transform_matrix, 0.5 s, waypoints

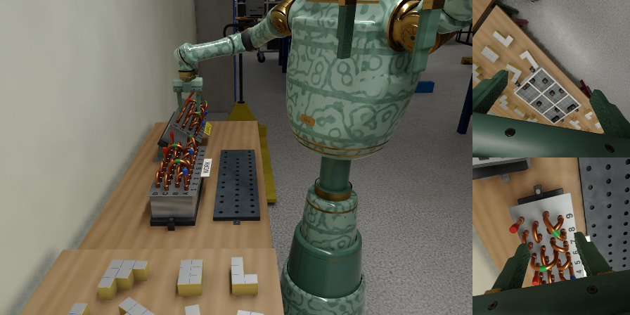R 272 -544 284, 1 -1 -100, -84 54 -1, 60. L 414 413 636, 0 0 -100, -1 100 0, 110. Base. Camera 848 739 727, -47 -77 -43, -85 53 -2
right matrix: -0.544 -0.839 0.010 0.272 -0.839 0.544 -0.007 -0.544 0.000 -0.012 -1.000 0.284; gripper: 0.060
left matrix: -1.000 -0.010 0.004 0.414 -0.010 1.000 0.002 0.413 -0.004 0.002 -1.000 0.636; gripper: 0.110
base: 0.000 0.000 0.000

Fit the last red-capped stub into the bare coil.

done
